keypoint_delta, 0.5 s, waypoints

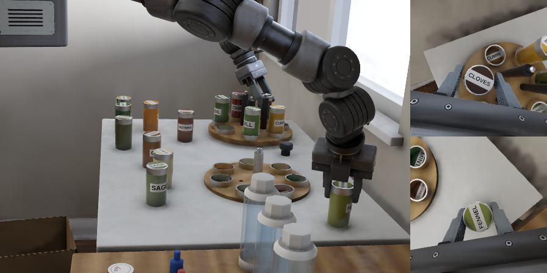R 292 448 1095, 16 90 40, 93 0 -36, 43. L 205 429 1748, 50 82 -26, -46 0 -89, 56. Camera 514, 2 30 95, 100 -5 0

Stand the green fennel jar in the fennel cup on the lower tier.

R472462571509500498493500504 L477434472491500490503500502
